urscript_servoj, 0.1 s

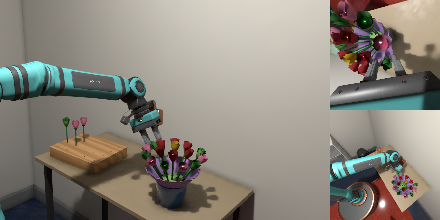R joints 21 -4 108 -31 70 -5, 567 -307 192, -5 -50 -87, 11 86 -50, 39. Base. Camera -539 -761 735, 88 34 -32, 38 -93 6
servoj([0.3630, -0.0643, 1.8790, -0.5373, 1.2224, -0.0794])
rq_move(165)
set_base([0.000, 0.000, 0.0000])

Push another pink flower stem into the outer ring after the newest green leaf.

servoj([0.3603, -0.0652, 1.8768, -0.5368, 1.2265, -0.0787])
set_base([0.000, 0.000, -0.0001])
